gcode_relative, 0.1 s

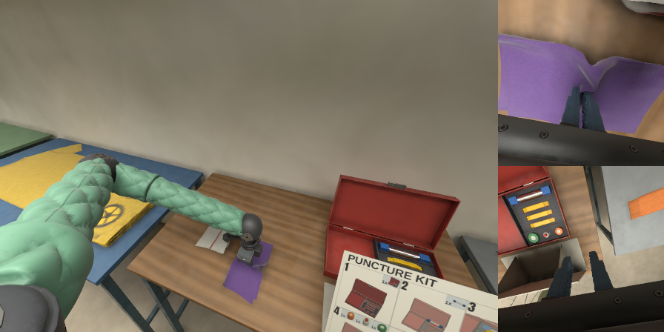R 627 -562 357, 0 0 -100, -4 -100 0, 26. L 532 176 19, 0 0 -100, 100 -5 0, 6. Base. Camera 138 30 758, 77 29 -56, 35 -94 0

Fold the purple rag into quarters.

T2 G91 G1 X-0.4 Y-0.2 Z-4.4 A0.0 B0.0 C0.0 S4.1
